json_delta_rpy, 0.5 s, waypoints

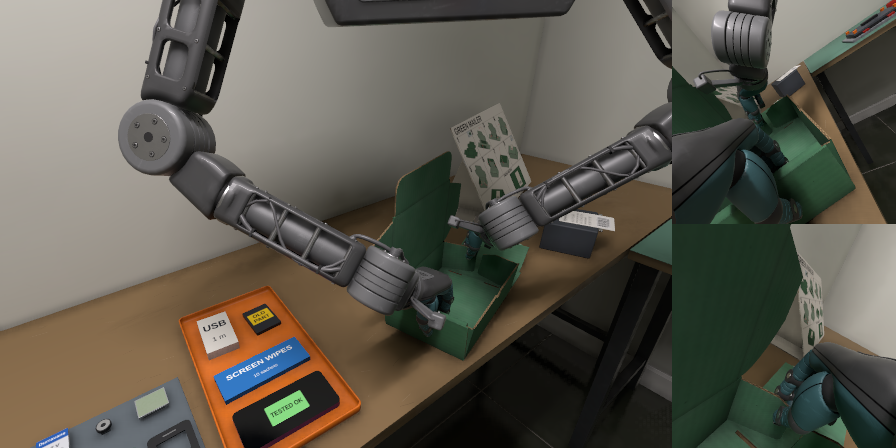R 90 -160 55, 32 7 -94, 82 -52 24, 0, tips 14 41 124, 25 53 126, 5 54 125, -10 43 56. L -99 -7 49, 16 -18 -97, -64 73 -24, 18, tips 15 -23 125, 22 -55 122, 6 -55 121, -11 -46 68. Base. Camera -587 214 513, 88 -10 -46, -13 -99 -4

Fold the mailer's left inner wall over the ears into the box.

{"right": {"position": {"x": 0.1, "y": -1.8, "z": -3.5}, "rotation": {"roll": -0.5, "pitch": 0.1, "yaw": 0.0}, "thumb": {"thumb_x": 4.9, "thumb_y": 28.8, "thumb_z": -13.2}, "index": {"index_x": -6.7, "index_y": -22.1, "index_z": -11.2}, "middle": {"middle_x": 0.1, "middle_y": -14.8, "middle_z": -8.6}, "ring": {"ring_x": 0.0, "ring_y": -0.5, "ring_z": 0.4}}, "left": {"position": {"x": 3.4, "y": 1.1, "z": -14.6}, "rotation": {"roll": -1.0, "pitch": -0.7, "yaw": 0.9}, "grip": 0.05, "thumb": {"thumb_x": 2.2, "thumb_y": -30.7, "thumb_z": -10.2}, "index": {"index_x": -0.2, "index_y": -1.3, "index_z": 0.6}, "middle": {"middle_x": 0.0, "middle_y": -3.2, "middle_z": 1.7}, "ring": {"ring_x": 0.7, "ring_y": 0.3, "ring_z": -6.7}}, "base": {"forward": 0.0, "left": -0.1, "turn_left": 0.0}}
